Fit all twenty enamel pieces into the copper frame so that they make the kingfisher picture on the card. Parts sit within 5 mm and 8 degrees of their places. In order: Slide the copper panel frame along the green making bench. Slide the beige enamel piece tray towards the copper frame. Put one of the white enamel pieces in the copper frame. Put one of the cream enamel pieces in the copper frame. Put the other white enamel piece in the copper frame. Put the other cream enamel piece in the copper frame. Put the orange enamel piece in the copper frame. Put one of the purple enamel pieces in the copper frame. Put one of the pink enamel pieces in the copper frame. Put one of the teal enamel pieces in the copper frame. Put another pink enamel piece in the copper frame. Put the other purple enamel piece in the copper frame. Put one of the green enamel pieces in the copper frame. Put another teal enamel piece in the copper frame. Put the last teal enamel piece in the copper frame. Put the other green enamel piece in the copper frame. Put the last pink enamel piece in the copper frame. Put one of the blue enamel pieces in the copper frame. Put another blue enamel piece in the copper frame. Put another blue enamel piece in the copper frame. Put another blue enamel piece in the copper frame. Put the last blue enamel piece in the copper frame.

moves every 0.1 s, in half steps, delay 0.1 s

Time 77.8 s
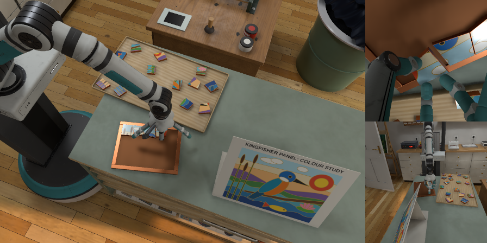C565 R486767366500600500498500600035t500477647i612464629m516524648r486521649l388464629e408640382

hold
R498500500
R496508499
R495514497500502498500
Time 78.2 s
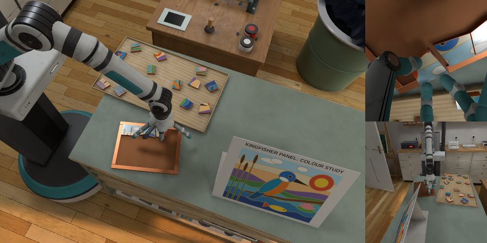C565 R486767366499600500498500600035t500477647i612464629m516524648r486521649l388464629e408640382

R492512498
R490506500
R492504500
R496506501
